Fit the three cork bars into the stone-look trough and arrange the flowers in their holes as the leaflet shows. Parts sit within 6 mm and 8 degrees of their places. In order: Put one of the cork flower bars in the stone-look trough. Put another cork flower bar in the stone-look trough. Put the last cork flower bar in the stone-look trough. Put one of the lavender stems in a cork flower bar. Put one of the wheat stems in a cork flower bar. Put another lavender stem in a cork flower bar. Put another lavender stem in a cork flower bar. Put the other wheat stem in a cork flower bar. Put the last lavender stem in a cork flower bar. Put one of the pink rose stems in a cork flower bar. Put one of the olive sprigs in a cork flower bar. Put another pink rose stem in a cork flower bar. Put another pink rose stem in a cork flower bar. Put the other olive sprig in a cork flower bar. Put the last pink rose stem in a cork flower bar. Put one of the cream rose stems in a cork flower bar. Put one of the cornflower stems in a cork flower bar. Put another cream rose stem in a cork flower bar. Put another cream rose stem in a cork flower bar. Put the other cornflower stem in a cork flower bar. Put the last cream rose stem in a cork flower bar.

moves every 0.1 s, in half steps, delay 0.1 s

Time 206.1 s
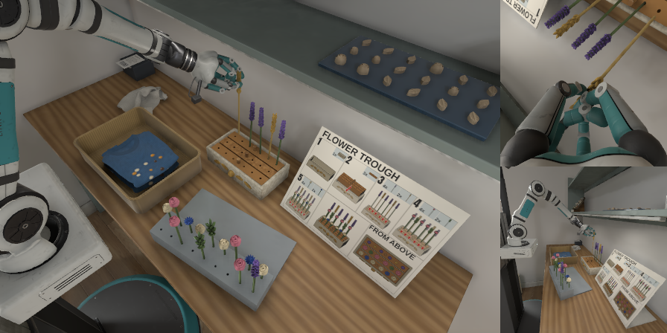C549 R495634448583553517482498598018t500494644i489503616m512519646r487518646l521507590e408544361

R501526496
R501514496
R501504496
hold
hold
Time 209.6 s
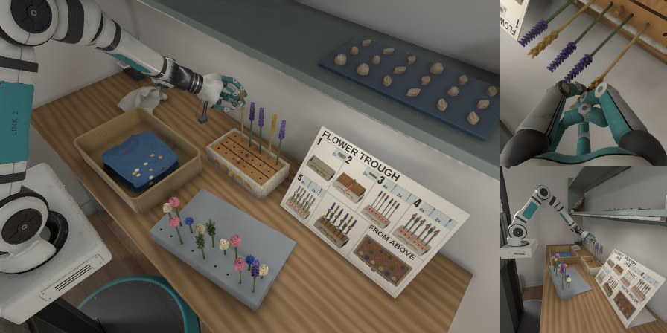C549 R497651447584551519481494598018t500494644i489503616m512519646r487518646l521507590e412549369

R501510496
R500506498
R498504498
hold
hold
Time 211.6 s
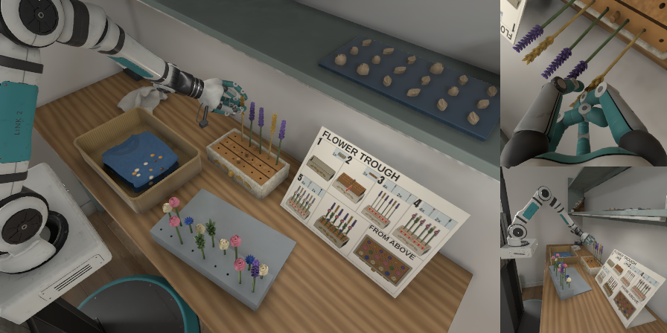C549 R497653447584551519481494598028t500487645i489503616m515522646r484521646l521507590e413550370

Rt500495501r498503501
Rt500495500
hold
hold
Rt500499500
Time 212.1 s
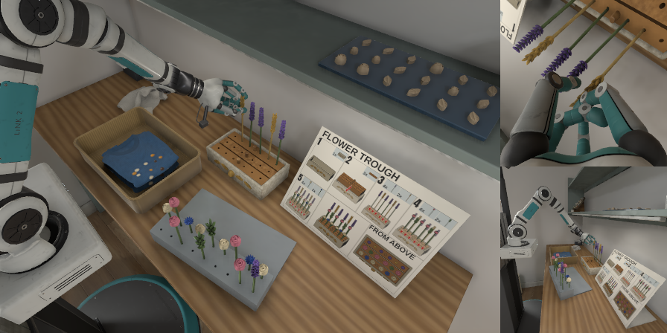C549 R497653447584551519481494598038t500479646i489503616m517524647r482524647l521507590e413550370

Rt500499501
R496498497
R483496493
R465496489
R456496486
R456496484
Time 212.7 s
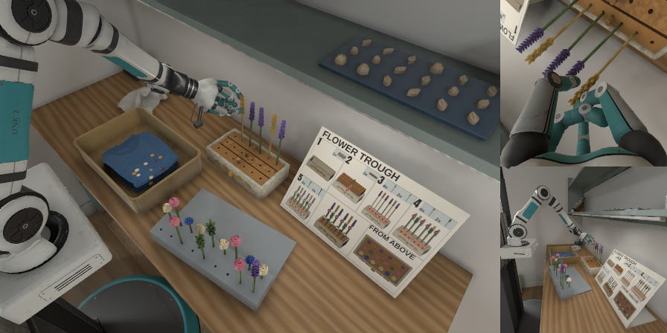C549 R490653446584551519481494598039t500478647i489503616m517524647r482524647l521507590e410548368

R461494464500508500500
R468496441500518500500
R482494415500526500500
R496496398500532500500
R507496392500534500500
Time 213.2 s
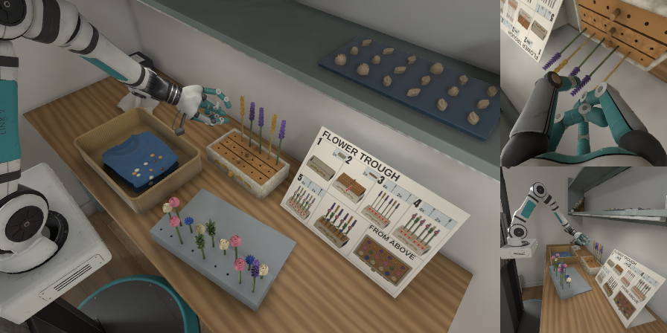C549 R483652427586550504499494600039t500478647i489503616m517524647r482524647l521507590e405544362

R512496391498536502500
R516498391498536502500
R519498394498536500500
R522498392498536500500
R520496392498534500500
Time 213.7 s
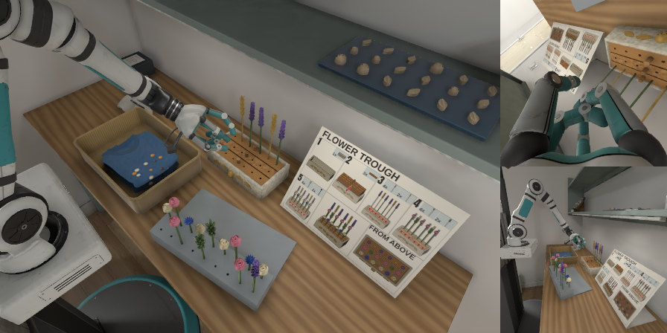C549 R487652400583551478529495596039t500478647i489503616m517524647r482524647l521507590e406541357

R520496392498534500500
R522498392498534500500
R521500394498534500500
R521500394498534498500
R521502394498534498500
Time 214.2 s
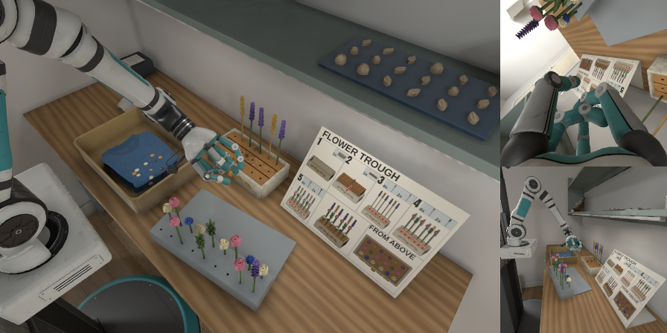C549 R493652367570550449560496580039t500478647i489503616m517524647r482524647l521507590e411540350

R522502392498534500500
R520504392498534500500
R519506394498534500500
R519510398498530502500
R520512404499526504500
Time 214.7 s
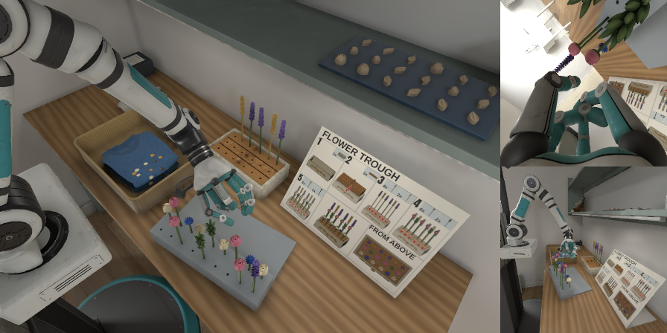C549 R498654337551549429582498557039t500478647i489503616m517524647r482524647l521507590e419540345

R517512422499518504500
R514512443499510504500
R514508462
R514504470
R509502481
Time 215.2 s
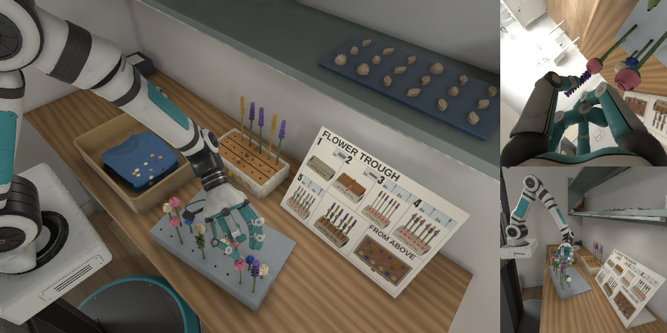C549 R502657322543550425587500549039t500478647i489503616m517524647r482524647l521507590e424542341

hold
hold
hold
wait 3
R498498500
hold
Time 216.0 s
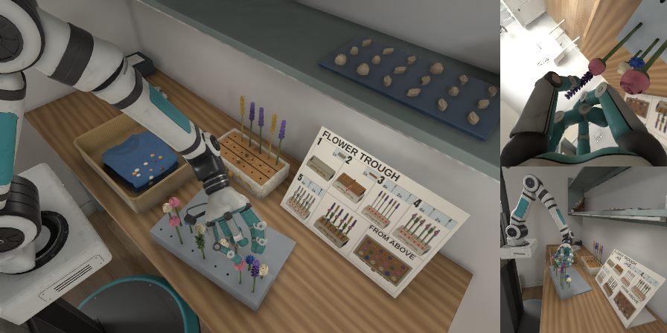C549 R503657321543550425587500550039t500478647i489503616m517524647r482524647l521507590e425542341

R498500500
hold
hold
hold
R504498488
R507498479
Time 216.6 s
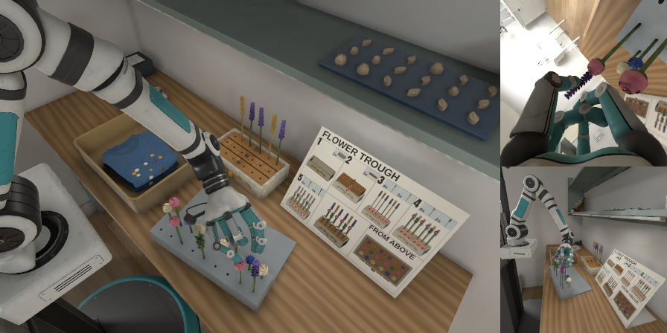C549 R502657322543550425587500550039t500478647i489503616m517524647r482524647l521507590e425542341

R510498475
R510496475
R509496477
R509498481
R506500487
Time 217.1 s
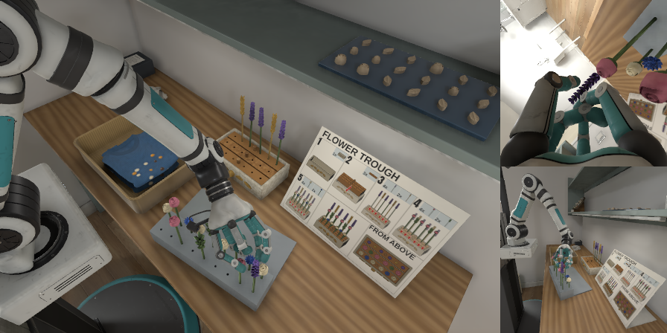C549 R505657316543550425587500550039t500478647i489503616m517524647r482524647l521507590e426542338

R503500490
hold
R501498496
hold
hold
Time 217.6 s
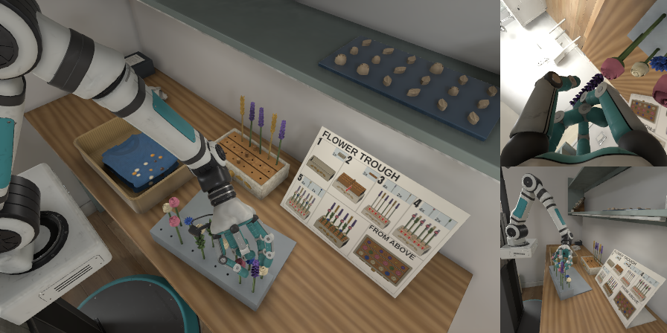C549 R506657314543550425587500550039t500478647i489503616m517524647r482524647l521507590e426542338

Rt500503501m499498500r502498500
Rt500505500
Rm498497499r503496499
Rt500505500m498496499r503496499
Rt500505499m498496499r503496498
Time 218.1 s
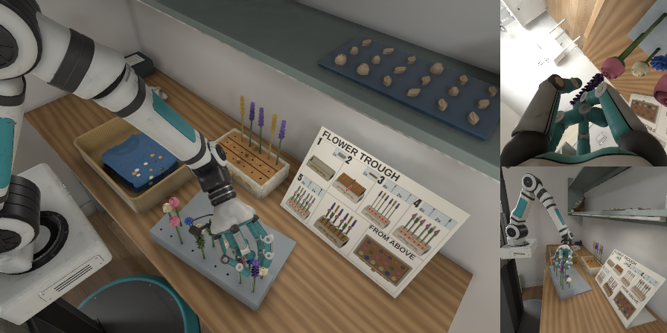C549 R506657314543550425587500550030t500483647i489503616m516521646r485521646l521507590e426542338

Rt500506498m498497499r503496498
Rt500507498m497497499r503496499
Rt500506498m497497499r502497499
Rt500506498m498497499r502497499
Rt500507497m498497499r502496499
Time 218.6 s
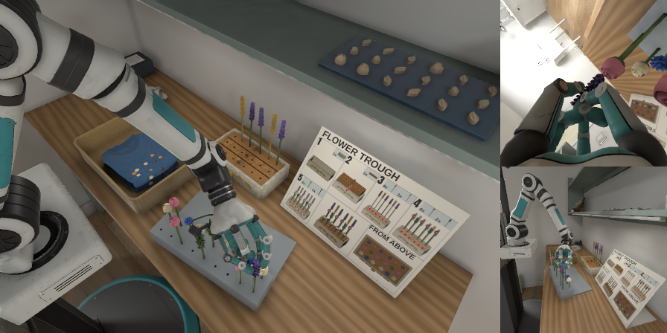C549 R506657314543550425587500550020t500490646i489503616m513518645r487518645l521507590e426542338

Rt500509495m498496499
hold
hold
R496496499t500507496r503495497
R492492499
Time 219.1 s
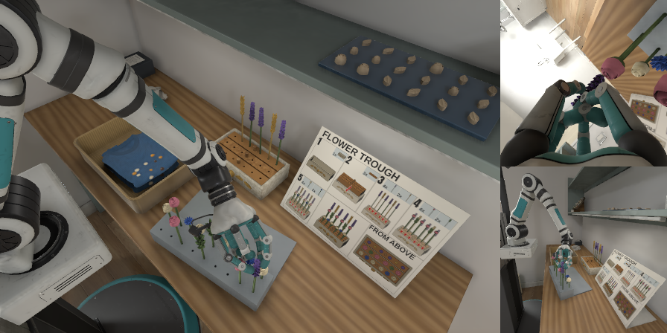C549 R506657314543550425587500550020t500492646i489503616m513519646r487518646l521507590e426542338

R494478497
R498462498
R498454498
R498450498
R500448500498500498500
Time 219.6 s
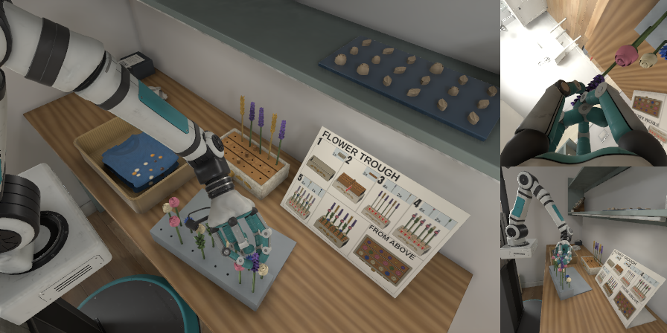C549 R506647314543550425587500550020t500491646i489503616m513519646r487518646l521507590e418538334

R500444502497498495500
R500432514491492493500
R497418532485488490500
R494418554485482490500
R492428572487476492500
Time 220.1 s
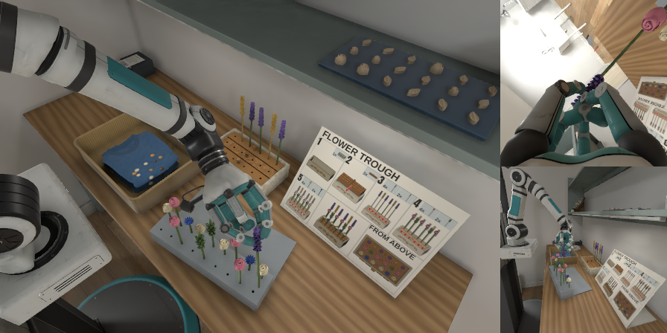C549 R506627322553540426581499558019t500491646i489503616m513519646r488518646l521507590e406534331

R486444585492474497500
R484462595498472500500
R484478599502470502500
R483490603505470505500
R483496603507472505500
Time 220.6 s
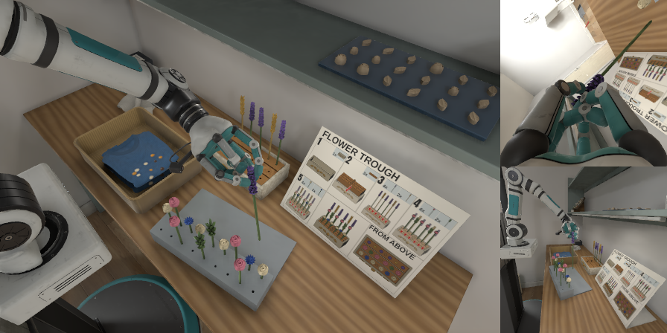C549 R502617346570538440565500576019t500491646i489503616m513519646r488518646l521507590e398533329

R481502602507474505500
R481506602507474507500
R479508602507472507500
R479510602505472505500
R477512602505474505500
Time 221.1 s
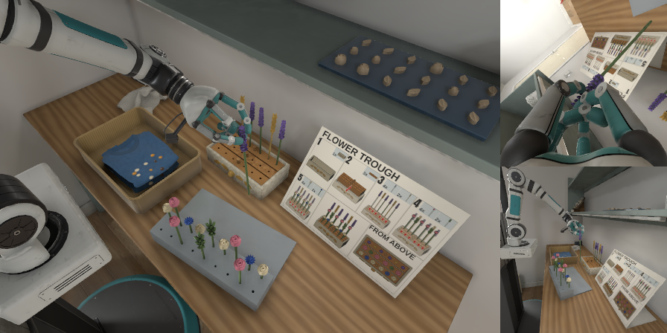C549 R496619379581546464541498591019t500491646i489503616m513519646r488518646l521507590e397533332

R479514602505474507500
R480516600505474507500
R478516600505474505500
R478516600506474503500
R480516600504474503500
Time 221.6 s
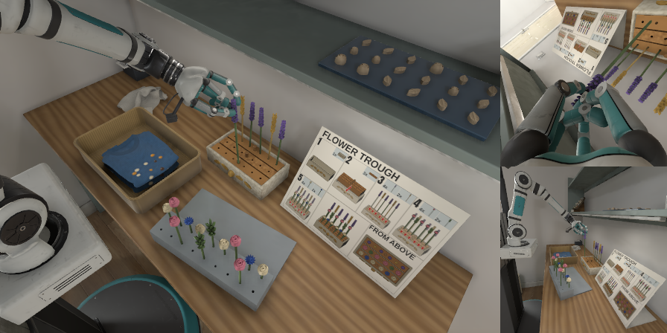C549 R490624409585550486518496598019t500491646i489503616m513519646r488518646l521507590e399535342

R480516600504474503500
R482518600504474503500
R484518599504476503500
R488518599504476501500
R492516598502476498500
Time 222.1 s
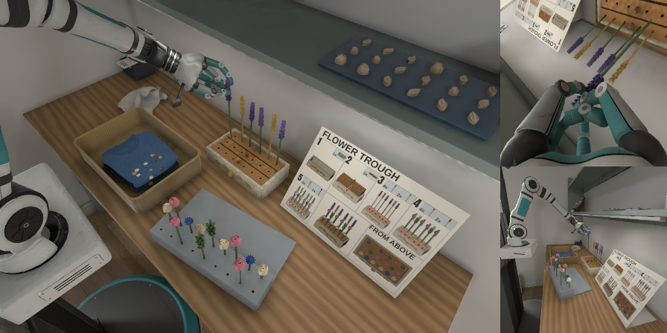C549 R486629439585552507496493600019t500491646i489503616m513519646r488518646l521507590e402540355

R504514583500482498500
R515514565496488497500
R515518535496494499500
R508524511498498500500
R504526499
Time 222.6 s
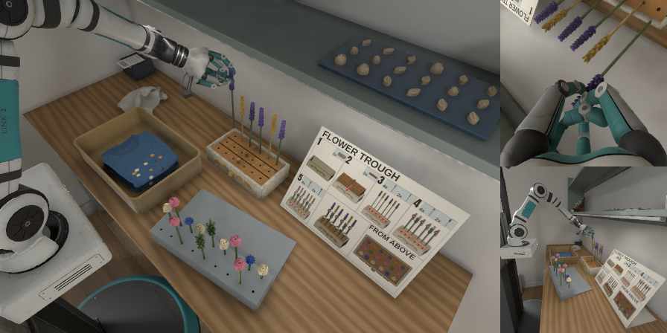C549 R488635454585551514486496599019t500491646i489503616m513519646r488518646l521507590e406546366

R501526496
R499516496
hold
R501498496
hold
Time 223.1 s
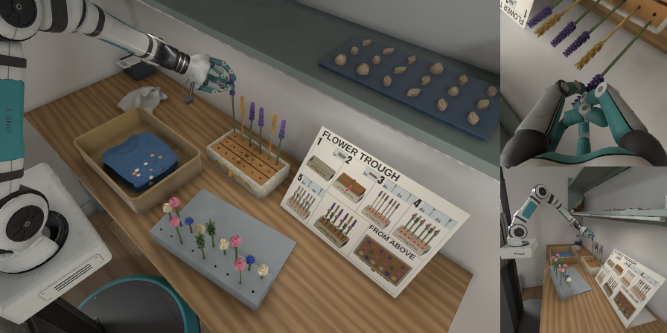C549 R488639454585551514486496599019t500491646i489503616m513519646r488518646l521507590e406547367

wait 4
R501496496
hold
hold
hold
R501502494
R501504492
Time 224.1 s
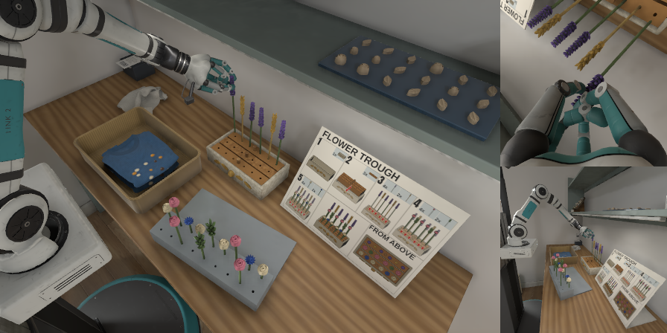C549 R488639454585551514486496599019t500491646i489503616m513519646r488518646l521507590e406547367

R499508492
R499510494
R501508496
R501506496
R501506496
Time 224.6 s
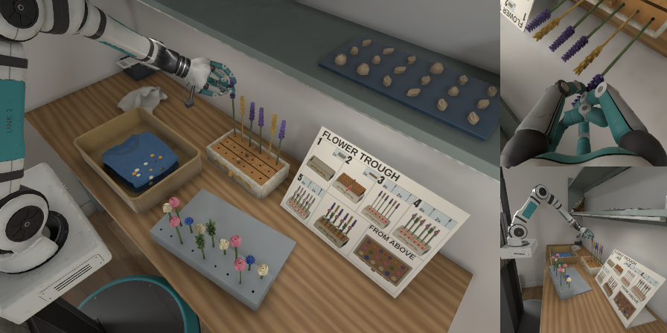C549 R488641453585551514486496599019t500491646i489503616m513519646r488518646l521507590e407547368

R500504498
R500504498
R498504498
hold
R501498496
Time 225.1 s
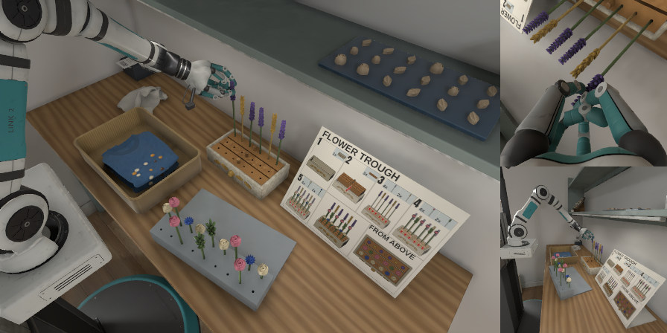C549 R488643453585551514486496599019t500491646i489503616m513519646r488518646l521507590e407548369

hold
hold
hold
R500502498
R502506500498500502500
R504510503
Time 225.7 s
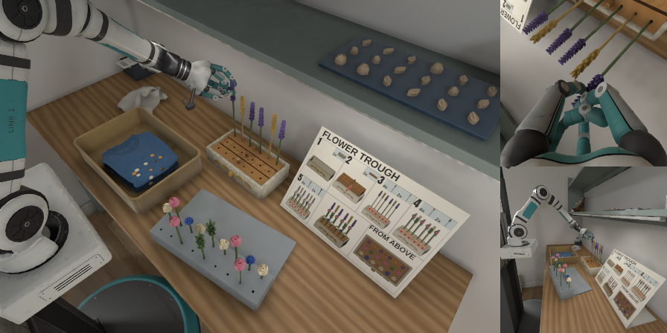C549 R488644453585551514486496599019t500491646i489503616m513519646r488518646l521507590e407548369

R504514501498500502500
R502520498
R502522498500500502500
R502520498
R500518498
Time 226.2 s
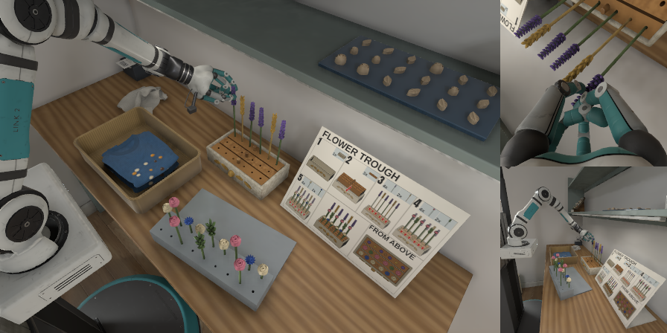C549 R489649454584553513486498599019t500491646i489503616m513519646r488518646l521507590e409551373

R498516498
R498510498
R501506496
hold
R500500498
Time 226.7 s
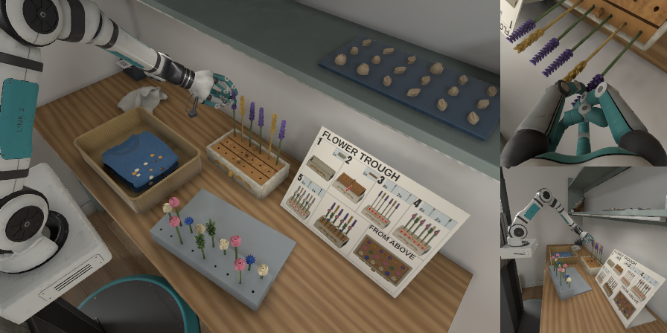C549 R489653454584553513486498599019t500491646i489503616m513519646r488518646l521507590e409552374

hold
hold
hold
Rt500495501m502502500r498502500
R501498496
Rt500495501
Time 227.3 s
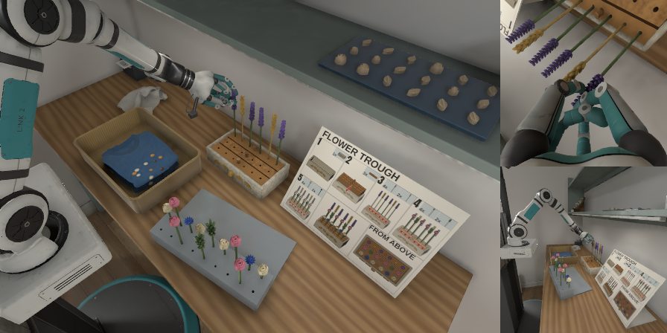C549 R489653454584553513486498599024t500488646i489503616m514520646r487519645l521507590e410552374

Rt500495501m502502500r498502500
Rt500495501m502502500r498502500
Rt500495501m502502500r498503500
Rt500495501m502503500r498503501
Rt500495500m502503500r497504501
